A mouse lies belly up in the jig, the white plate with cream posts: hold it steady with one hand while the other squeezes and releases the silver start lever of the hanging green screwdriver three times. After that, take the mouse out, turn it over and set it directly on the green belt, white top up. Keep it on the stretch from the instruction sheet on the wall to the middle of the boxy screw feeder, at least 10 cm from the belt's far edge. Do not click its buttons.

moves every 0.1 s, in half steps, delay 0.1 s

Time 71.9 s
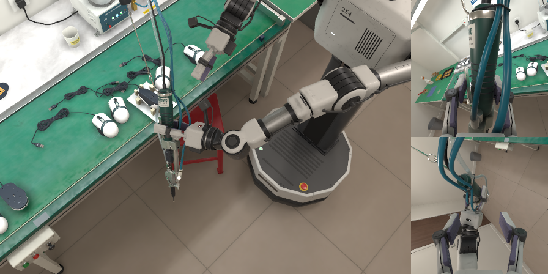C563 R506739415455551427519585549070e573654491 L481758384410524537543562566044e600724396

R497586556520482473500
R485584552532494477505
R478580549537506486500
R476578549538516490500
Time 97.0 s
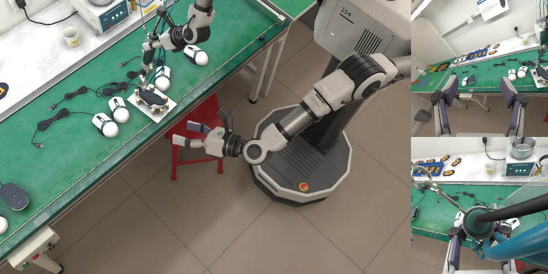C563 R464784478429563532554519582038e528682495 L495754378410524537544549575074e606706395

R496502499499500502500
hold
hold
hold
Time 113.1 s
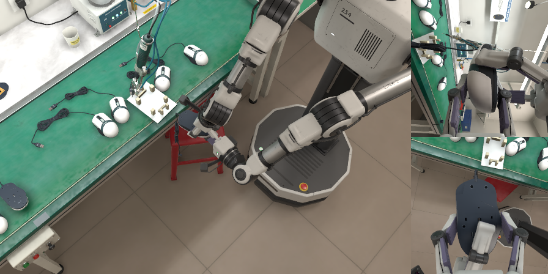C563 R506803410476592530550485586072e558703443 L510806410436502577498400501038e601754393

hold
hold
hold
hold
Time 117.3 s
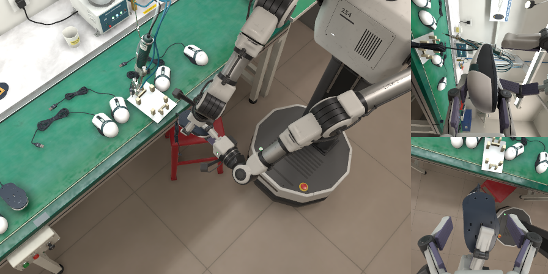C563 R501795411477593529551486585093e556700446 L510806410436502577498400501038e601754393

R493474519469520480500 L506496502518500481500
R504490518464524476500 L503496503529500466500
R509498516464526476500 L503496503542500449500
R512498515464526476500 L504498501552500438500
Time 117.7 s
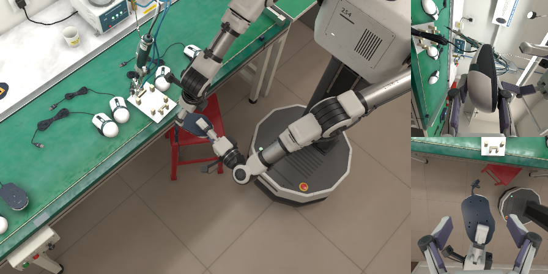C563 R499790415494599509562496579093e549691456 L510805410436502577480403485038e601754393

R513502517462528476500 L506498500560498428500
R515502518462528476500 L506496502564498423500
R515502518465528474500 L506496502565498421500
R515502518465528474500 L506496502565500421500
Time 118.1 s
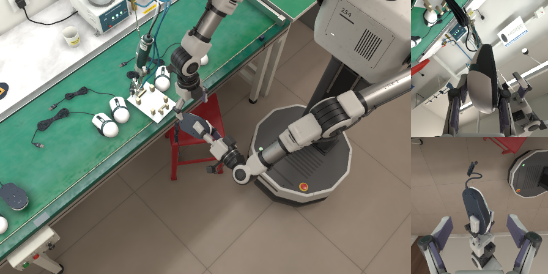C563 R501791418511598482576503564093e541686468 L510805410436501577437441449038e601754393

R515504518466530477500 L506496502565500421500
R515504516466530477500 L504496501565498421500
R515502516468530478500 L506498500565498420500
R513502516473528480500 L506498500567498420500
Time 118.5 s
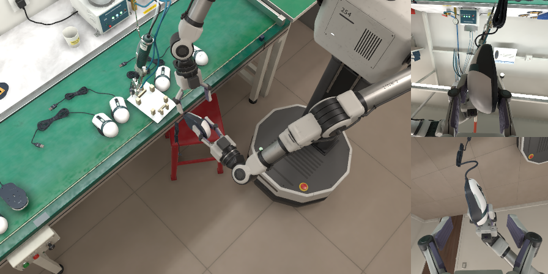C563 R504792422521587455589503546093e532685482 L510805410436502577423511437038e601755393

R510502512480520484500 L506496502565498421500
R508500507488512491500 L506496502565498421500
L504496499567498422500
L506496500563498425500
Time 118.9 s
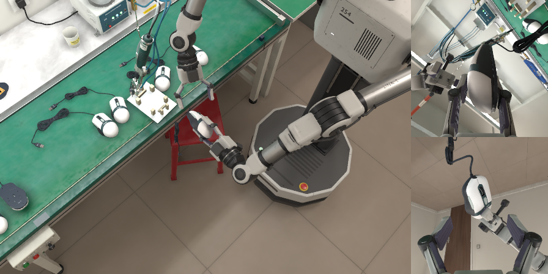C563 R505793424521578442594499533093e527687491 L510806410436501577450575457038e601754393

R504498499500500500500 L506496500559500430500
L506496502549500441500
L504496501537500456500
L504496501523500472500
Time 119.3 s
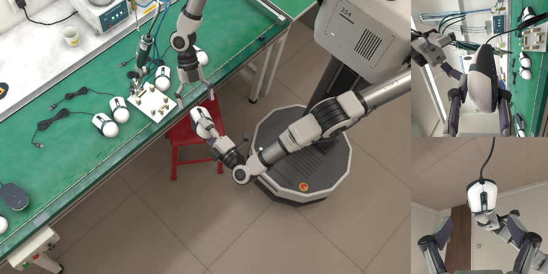C563 R505793424522578442594499533093e527687491 L510805410436501577493599493038e601755393

hold
R504498499
L506496500500500500500
hold
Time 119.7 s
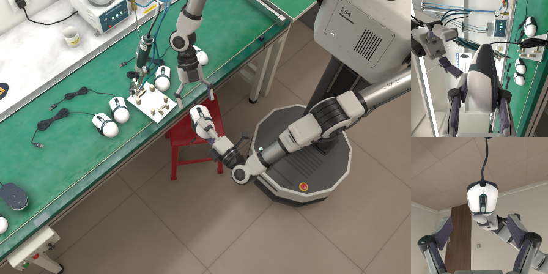C563 R505793424522578442594499533093e527687491 L510805410436501577501600500038e601755393

hold
hold
R506498500 L508496503
hold
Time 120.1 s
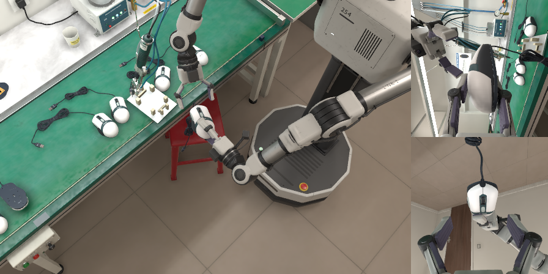C563 R505793424522578442594499533093e527687491 L510805410436501577502600500038e601755393

hold
R504496499
hold
hold
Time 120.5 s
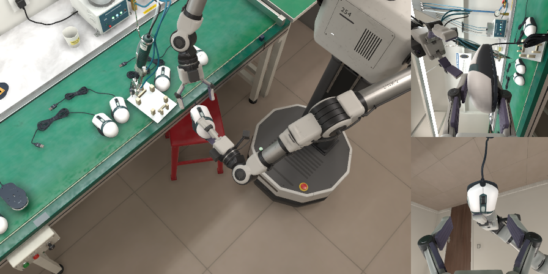C563 R505792424522578442594499533093e527686491 L510805410437501577502600500038e601754393

hold
hold
hold
hold
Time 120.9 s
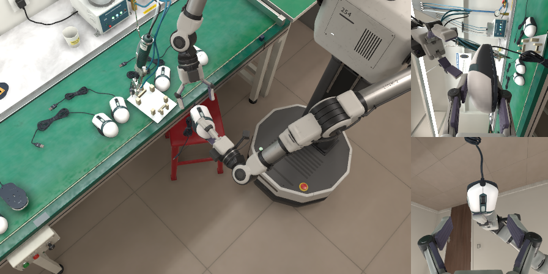C563 R505792424522578442594499533093e527686491 L510805410436501577502600500038e601754393

hold
hold
hold
hold
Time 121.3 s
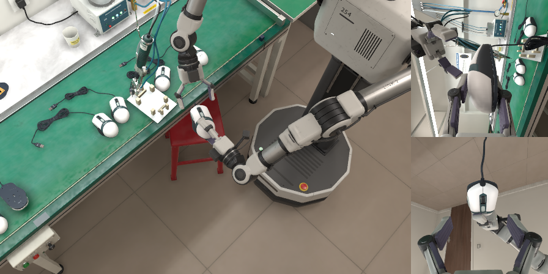C563 R505792424522578442594499533093e527686491 L510805410437501577502600500038e601754393

hold
R506504496
R507510492
R511522483
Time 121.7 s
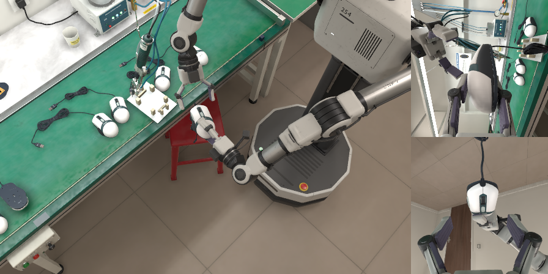C563 R506793423522578442594499533093e527687490 L510805410436501577502600500038e601754393

R513530475
R517536472
R517536472
R516536474
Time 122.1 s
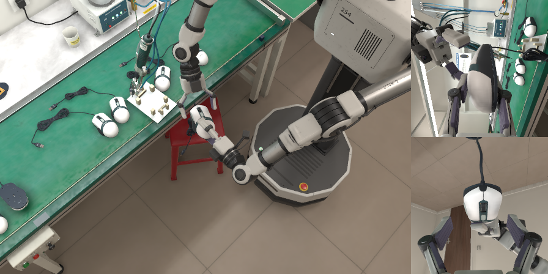C563 R508800418522579442594499533093e527691483 L510805410436501577502600500038e601754393

R515532476
R513524481
R509514488 L506496502
R506506496
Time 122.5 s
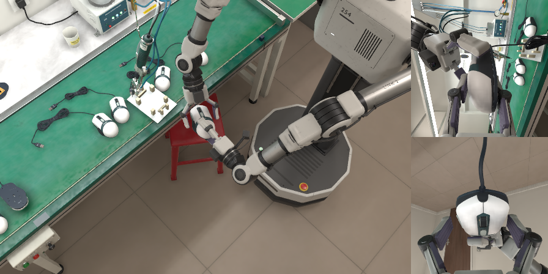C563 R510807414522579442594499533093e528696475 L510805410437501577502600500038e601754393

hold
hold
R504496501500500500471
hold
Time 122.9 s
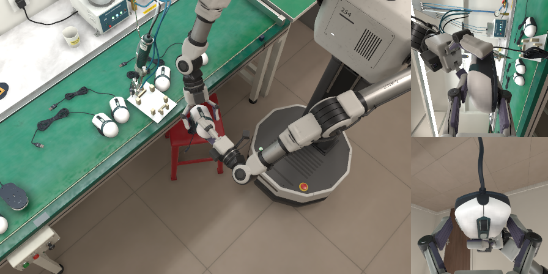C563 R510807413522578442594499533093e528697474 L510805410437501577502600500038e601754393

hold
R503498499
hold
hold
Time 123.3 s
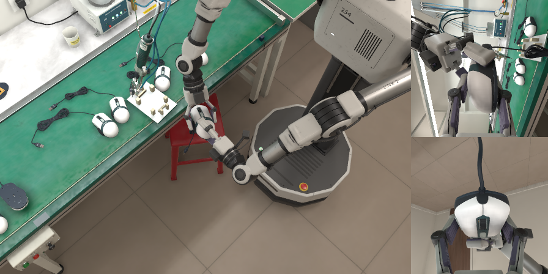C563 R510807413522578442594499534072e528697474 L510805410436501577502600500038e601754393

hold
hold
hold
hold
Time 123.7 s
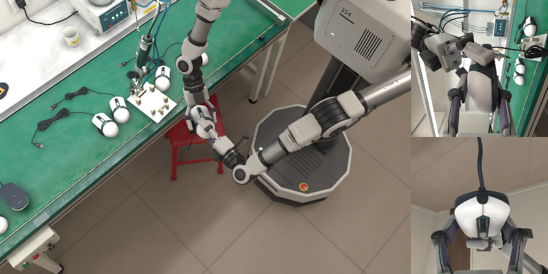C563 R510807413522578442594499534072e528697474 L510805410436501577502600500038e601754393

hold
hold
hold
hold
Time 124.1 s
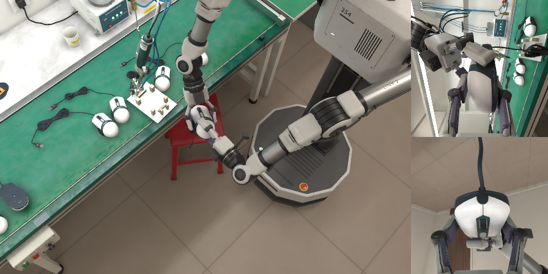C563 R510807413522578442594499534072e528697474 L510805410436501577502600500038e601754393

hold
hold
hold
hold
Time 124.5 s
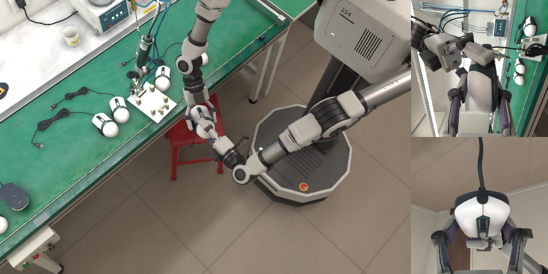C563 R510807413522578442594499534072e528697474 L510805410436501577502600500038e601754393

hold
hold
hold
hold
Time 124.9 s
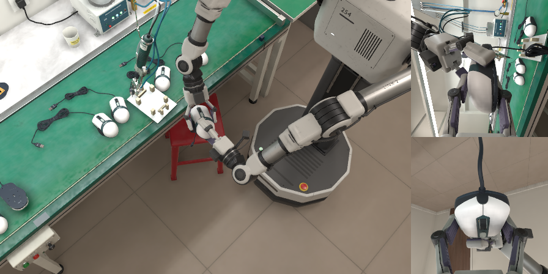C563 R510807413522578442594499534072e528697474 L510805410436501577502600500038e601754393

hold
hold
hold
hold
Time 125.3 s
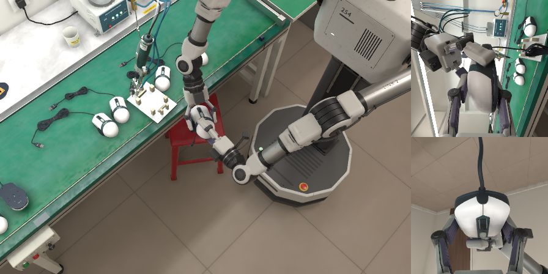C563 R510807413522578442594499534072e528697474 L510805410436501577502600500038e601754393

hold
L506496502502500501528
hold
hold
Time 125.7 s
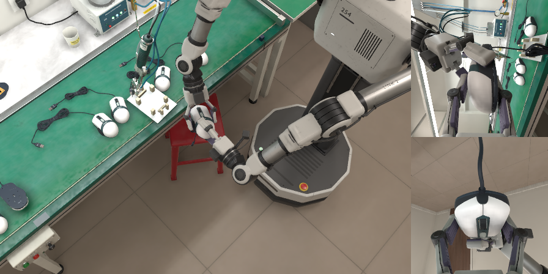C563 R510807413522578442594499534072e528697474 L510805410436501577502600500046e601755393

hold
L508496501
L516496491
L525496479
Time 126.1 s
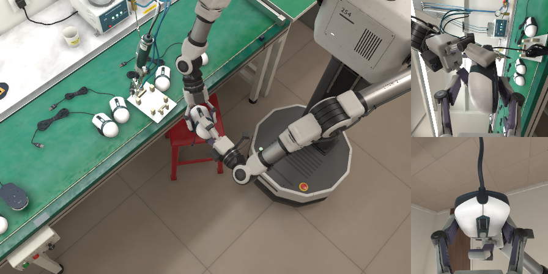C563 R510807413522578442594499534072e528697474 L510805410436501577502600500066e601754393

L538496459
L551496442
L559496436
L559496438
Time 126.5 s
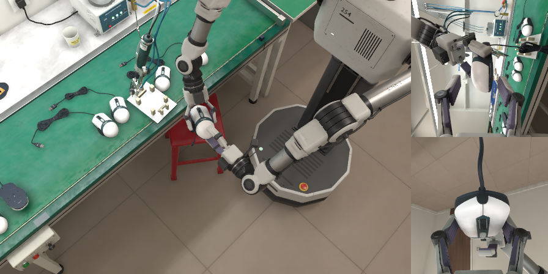C563 R510807413522578442594499534072e528697474 L518805400436501577501600500066e603751387

L546496451
L531498469
L517498487
L510498497
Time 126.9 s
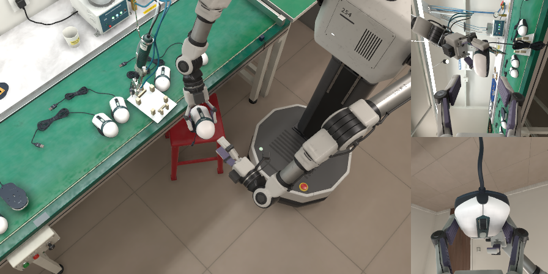C563 R510807413522578442594499533072e528697474 L526805391436501577501600500066e607748380

R504498501
hold
hold
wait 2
L502498501
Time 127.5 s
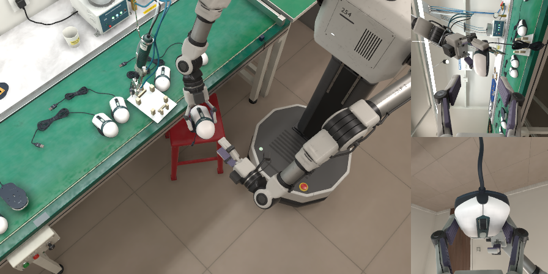C563 R510807413522578442594499534072e528697474 L526805391436501577502600500066e608748380

hold
hold
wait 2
L504500501
R504496501e501508498 L504504501e503518499
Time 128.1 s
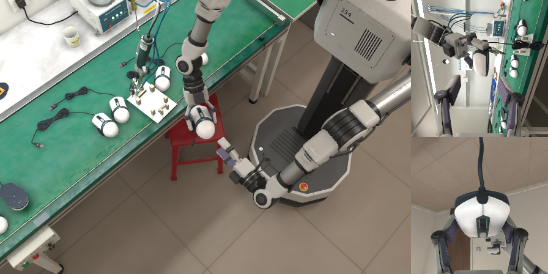C563 R510807413522578442594499534072e528697474 L526805391436501577502600500066e608748380

Re502510501 L506508502
L504512501
Re504510501 L504514501e503528499
Re506512502 L504518499e503532499
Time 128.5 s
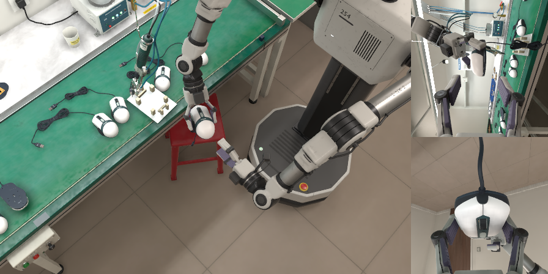C563 R510807413522578442594499533072e529697475 L526807391436501577502600500066e608750380

Re507514505 L506522500e503534499
Re507514505 L504522501e503536499
Re507516505 L504528501e502542501
Re509516505 L504532501e503544499
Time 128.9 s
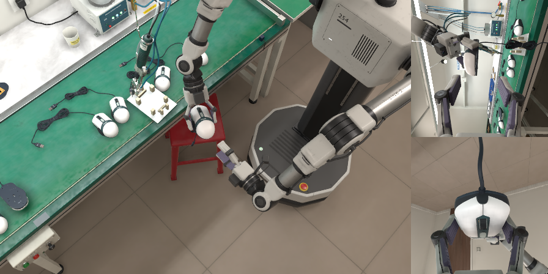C563 R510807413522578442594499533072e530699477 L526812391436501577502600500066e608755380

Re510518508 L504534501e503546499
Re510520508 L504534501e503548499
Re510520508 L504536501e503550499
Re510520508 L504538499e503552499
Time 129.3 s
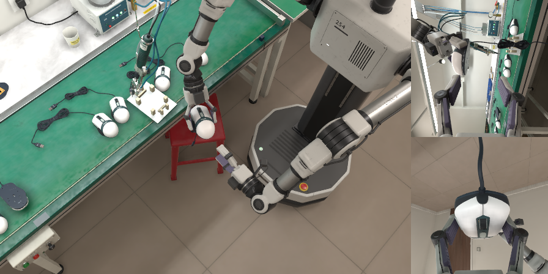C563 R510807413522578442594499533072e533701479 L526820391436501577502600500066e608763380

Re512522509 L504542499e503554499
R504496499e512524509 L504542501e503556499
Re512524509 L504544501e502556501
Re512526509 L504544501e502558501
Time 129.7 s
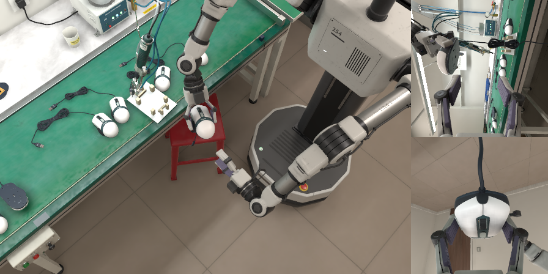C563 R510807413522578442594499533072e535704482 L526829391436501577502600500066e608772380

Re512528509 L504546501e503558499
Re512528509 L504546501e503558499
R502498501e512528509 L504544501e503558499
Re512530509 L504544501e503556499
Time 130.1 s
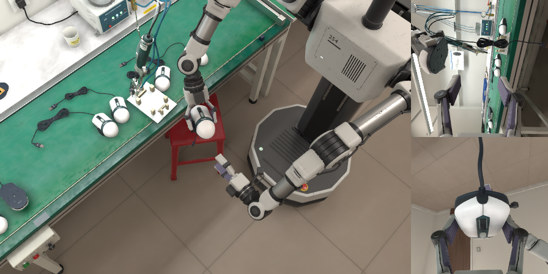C563 R510807413522578442594499533072e539709485 L526839391436501577502600500066e608783380

Re512530507 L504542501e503554499
Re512530507 L504542501e503554499
Re512530507 L504542501e503554499
Re511532506 L504542501e503552499
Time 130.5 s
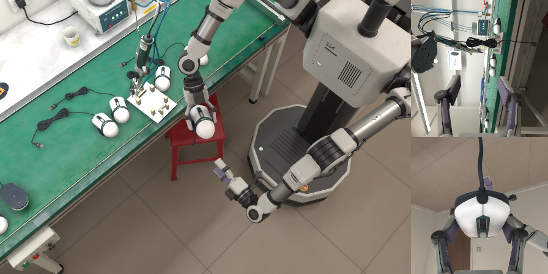C563 R510807413522578442594499533072e542714488 L526849391436501577502600500066e608792380

Re511532504 L504538499e503550499
Re511532504 L504536501e501548498
Re509532503 L504534501e500546500
Re509532503 L504534501e500544500
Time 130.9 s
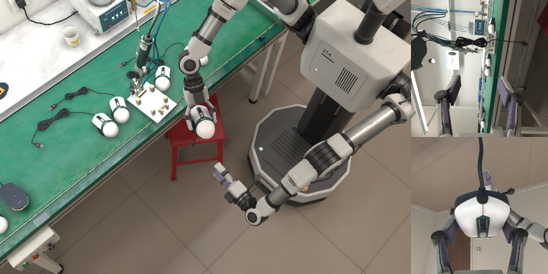C563 R510807413522579442594499533072e545719491 L526858391436501577501600500066e608801380

Re509534503 L502530501e500542500
Re508530503 L502526501e500538500
Re504526499 L504522501e500534500
R504500501e501522498 L504520499e503532499
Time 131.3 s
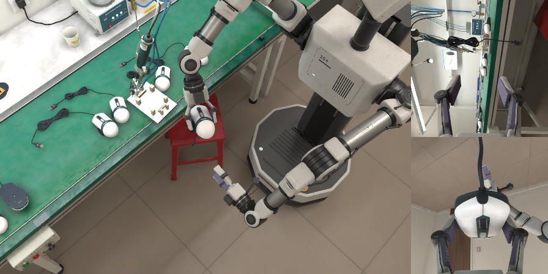C563 R510807413522578442594499533072e548725493 L526865391436501577502600500066e608808380

Re501520496 L504518499e503530499
L504516501
R503498499e499514496 L502510501e502522501
Re498514495 L502506501
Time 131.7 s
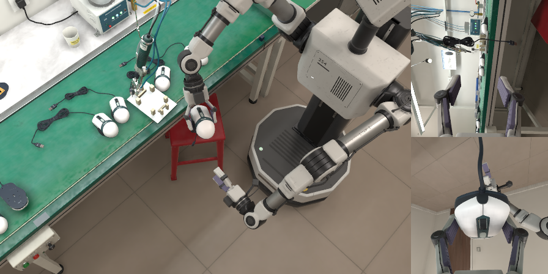C563 R510807413522578442594499534072e549727494 L526869391436501577502600500066e608812380

L504504501
hold
hold
hold
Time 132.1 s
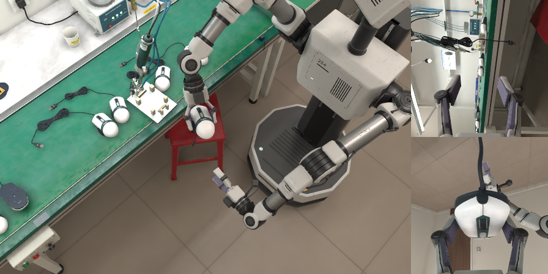C563 R510807413522578442594499534072e550729494 L526870391436501577502600500066e608813380

R507500505500510500500
R511500506499520502500
R516500510497534503500
R518500515497546503500
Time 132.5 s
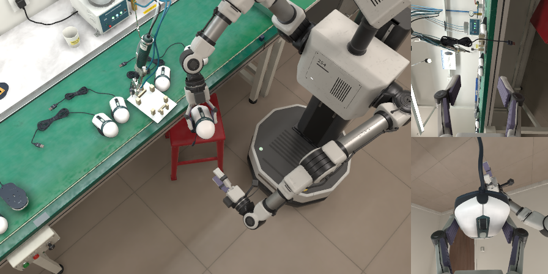C563 R511807414518578440596499527072e552727495 L526870391436501577502600500066e608814380

R518500521496554501500
R515500524496554501500
R509500529496554501500
R505500534497554501500
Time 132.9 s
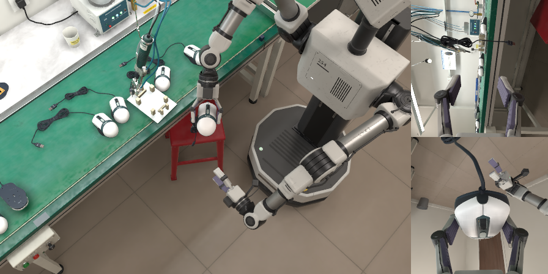C563 R513808418494576435600500491072e561721500 L526870391436501577501600500066e608814380

R496500539497552501500
R491500542497550501500
R484502545499548502500
R480502550502548501500
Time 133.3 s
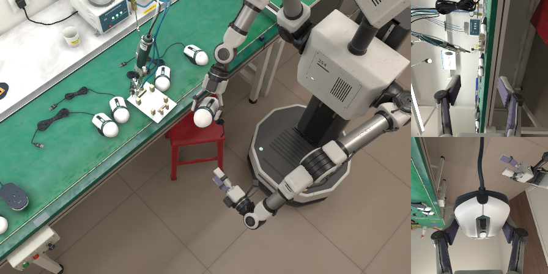C563 R512808425470574440589499455072e570717503 L526870391436501577501600500066e608814380

R473500552499548502500
R469502557501548503500
R465504562502550501500
R463504565502552501500
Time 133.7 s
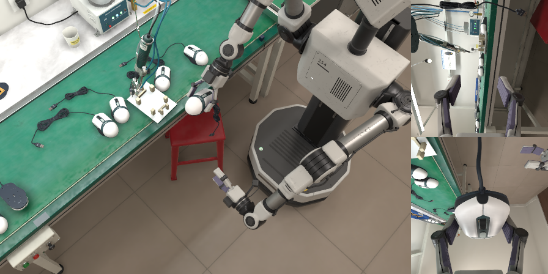C563 R506808437451574454568500427072e573715505 L526870391436501577501600500066e608814380

R461504571503554499500
R462502576503554497500
R460502586504554495500
R457502595506554496500
